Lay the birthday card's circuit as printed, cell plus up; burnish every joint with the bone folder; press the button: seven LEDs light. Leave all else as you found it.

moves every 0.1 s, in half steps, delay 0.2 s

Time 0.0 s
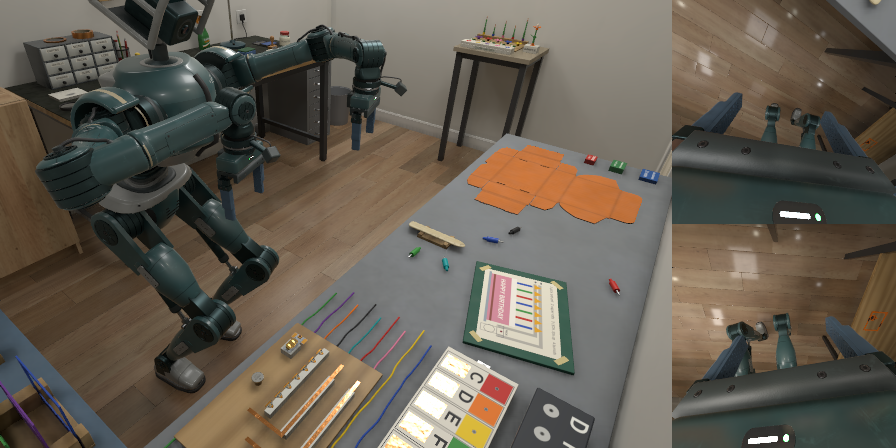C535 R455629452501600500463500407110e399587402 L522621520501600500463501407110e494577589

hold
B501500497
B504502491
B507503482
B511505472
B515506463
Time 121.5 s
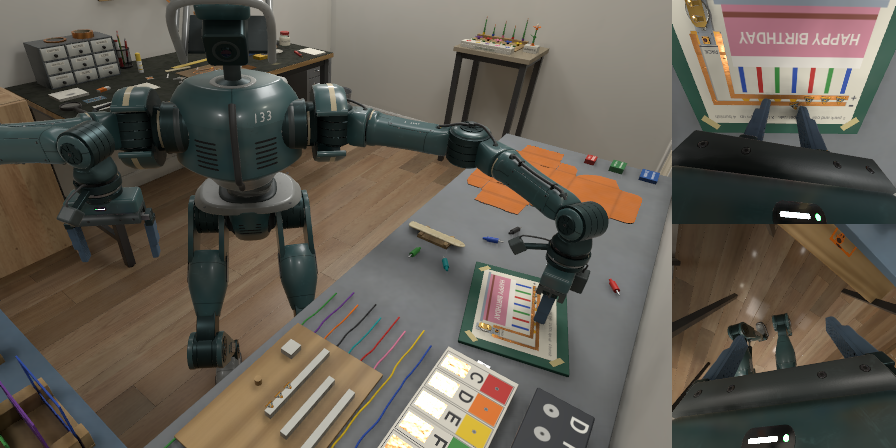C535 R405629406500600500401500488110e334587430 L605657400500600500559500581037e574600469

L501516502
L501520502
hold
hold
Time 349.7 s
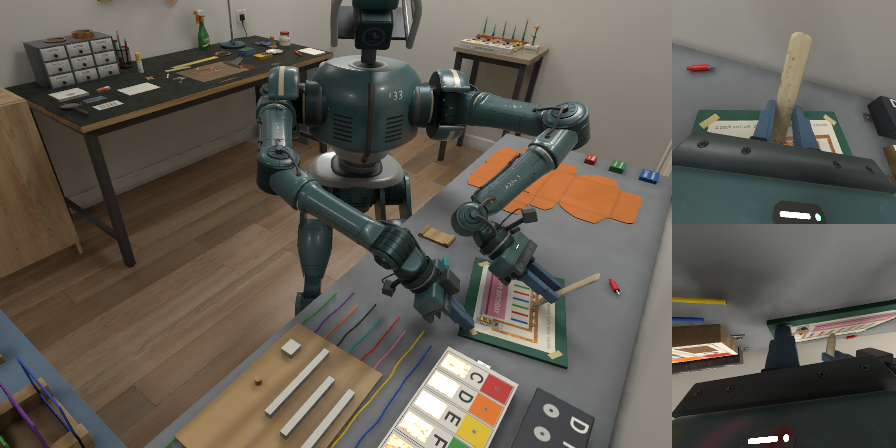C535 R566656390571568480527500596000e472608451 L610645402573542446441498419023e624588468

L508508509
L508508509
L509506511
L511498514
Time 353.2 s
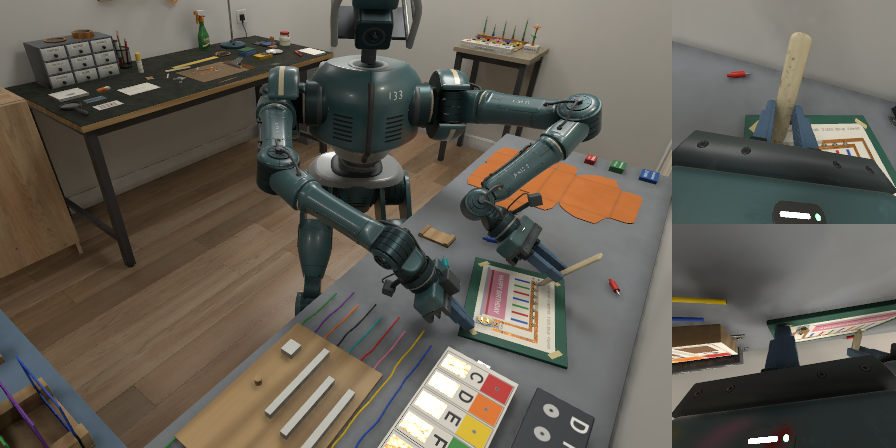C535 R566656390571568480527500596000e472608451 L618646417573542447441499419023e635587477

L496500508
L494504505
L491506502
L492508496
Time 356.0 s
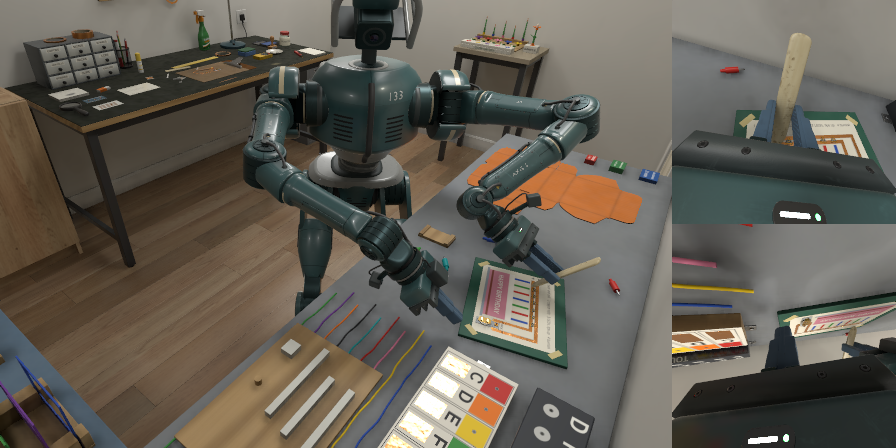C535 R557649388570569480527500596000e466604451 L614645413572547450443500418023e632586475

R411452479 L458512454515490529500
R411452479 L458512451517490530500
R411452479 L457512450517490530500
R411454479 L457512450515488529500
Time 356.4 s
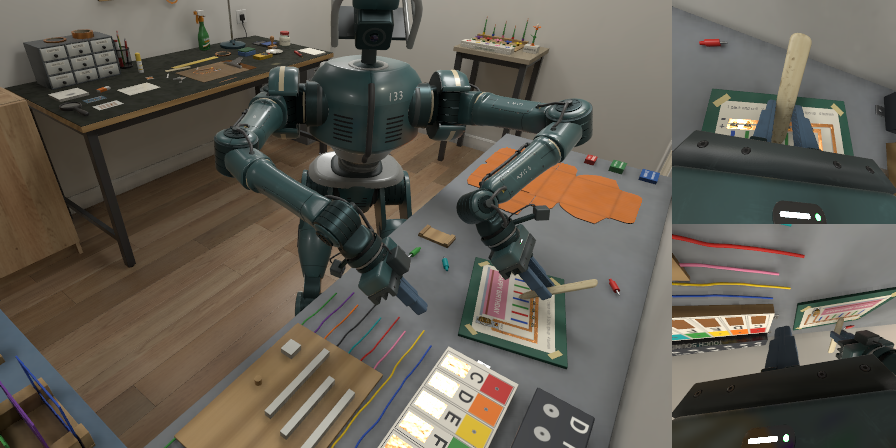C535 R538638384570569481527500596000e452599452 L606647403565565462450500414023e626586469

R411454479 L458512451513488528500
R421458481 L465510456511490527500e457510475
R433464484 L471508464510492522500
R452474488 L477506472507494518500
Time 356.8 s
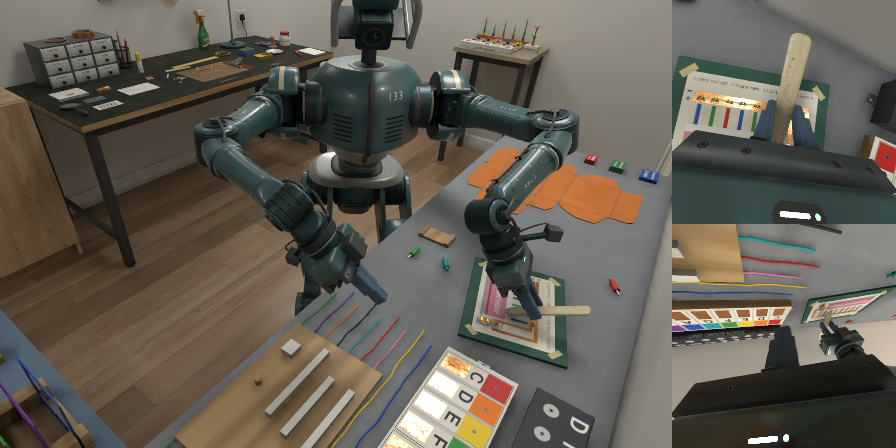C535 R519628380570569481526500596000e442596454 L597649393552582475457500410023e617590463

R467482491 L483506483503496510500
R485492497 L494502492501498504500
L497500497
hold
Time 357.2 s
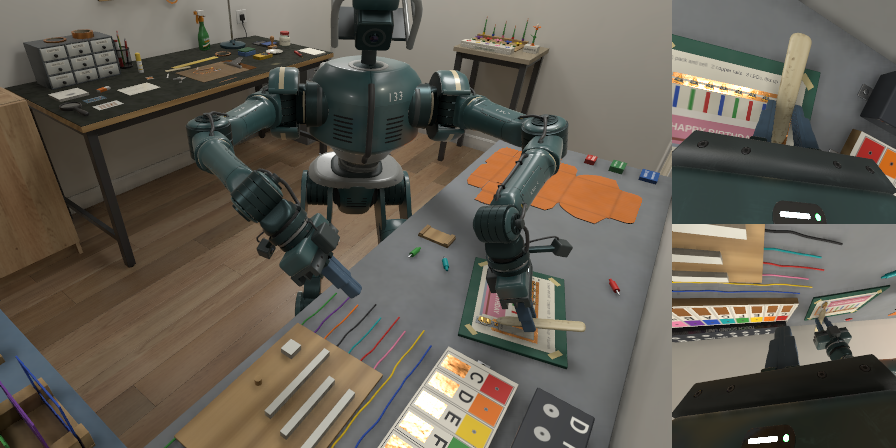C535 R510623378570569481526500596000e439594456 L593651388544588481461500408023e610591460

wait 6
L501500502
hold
hold
L500498500
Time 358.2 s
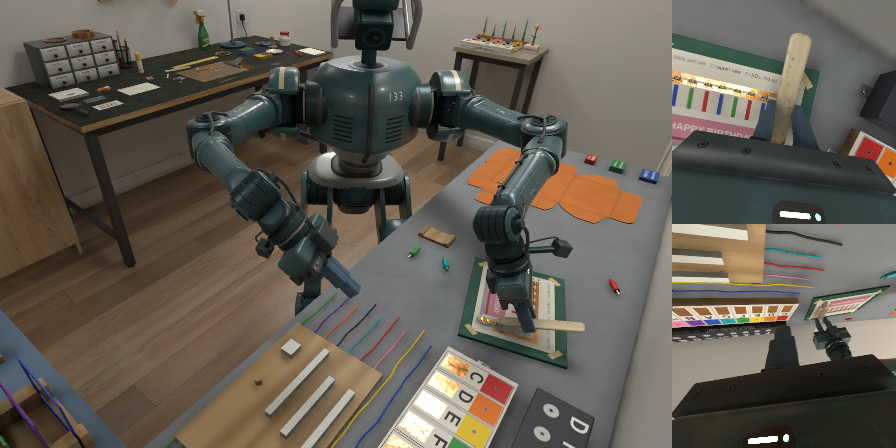C535 R510623378570569481526500596000e439594456 L593651388544588481461500408023e610592459

hold
L500500500
L502504499499500498500
L502508499499502496500
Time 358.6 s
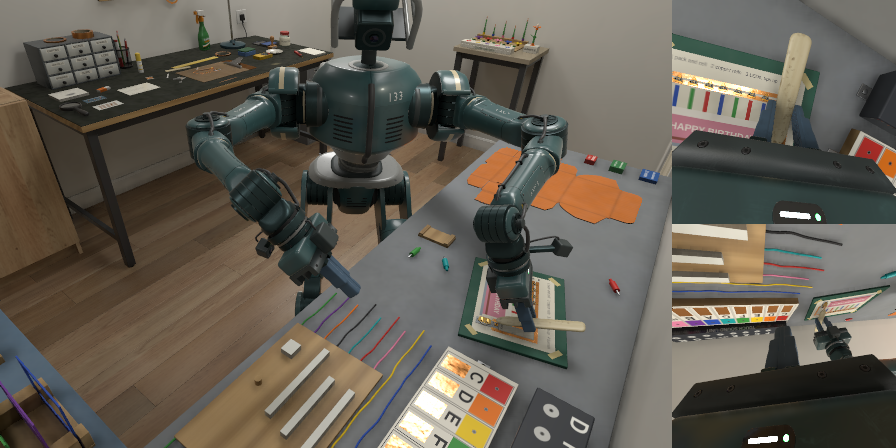C535 R510623378570569481526500596000e439594456 L593650388544588481461500408023e610592459

L500510500499502496500
L500510500
hold
L500504500
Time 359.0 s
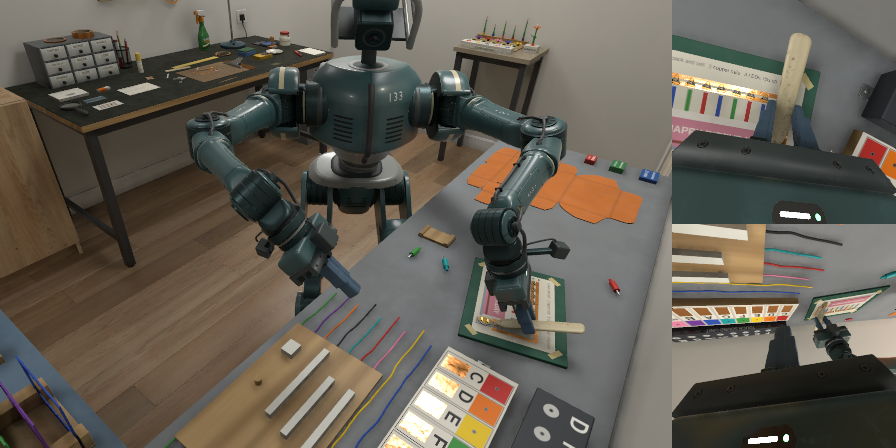C535 R510623378570569481526500596000e439594456 L593652388545587480461500408023e609592459

hold
hold
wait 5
L500488500500502500500
L500472500500506500500
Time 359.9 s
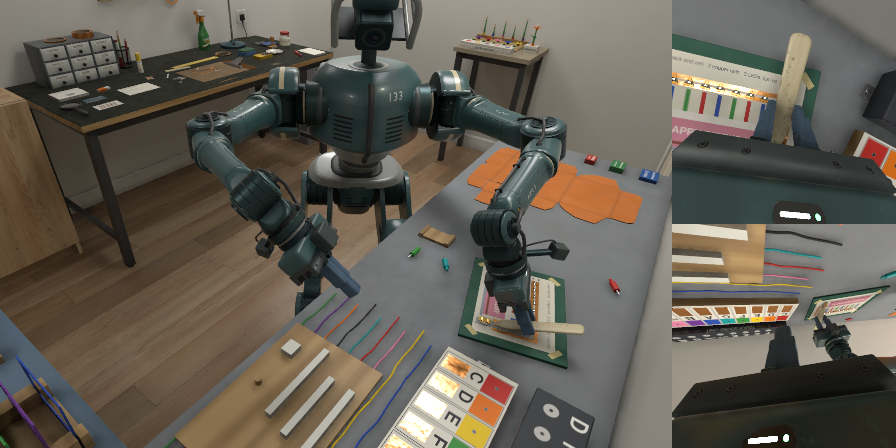C535 R510623378570569481526500596000e439594456 L593652388545587480461500408023e609592459

L501464502500516500500
L500466503501526502500
L498472507503532503500
L496480514503536503500e540482524
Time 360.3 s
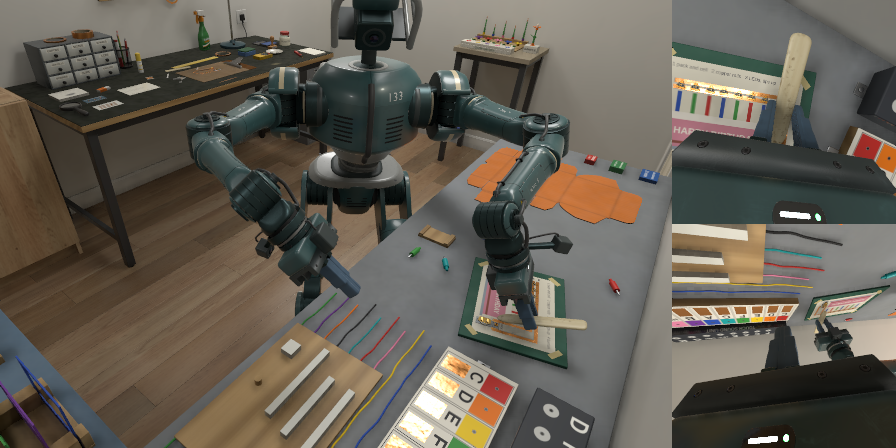C535 R510623378570569481526500596000e439594456 L593648388544587478456500410023e611590460

L495486522503538503500e542480527
L493490526503538503500e544488529
L491492527503538503500
L490494529503538503500
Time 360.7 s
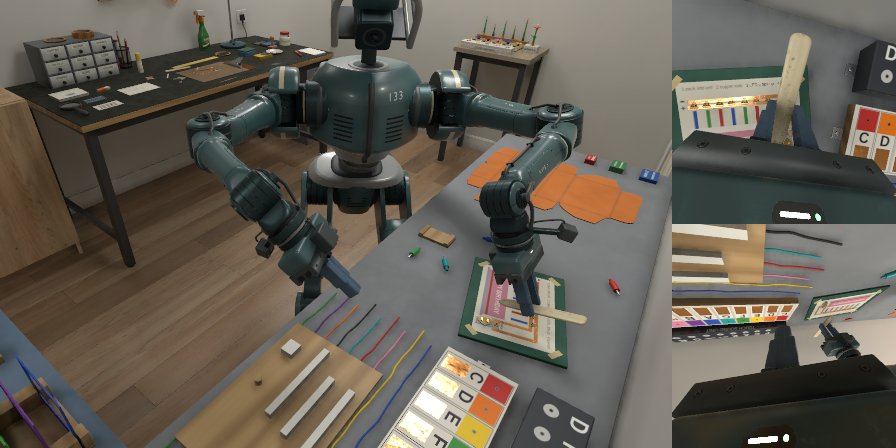C535 R510623378570569481526500596000e439594456 L592643391535588469434500425023e619586465

L489494532503538503500
L489496532504538502500
L491498533504538502500
L491498533504536502500
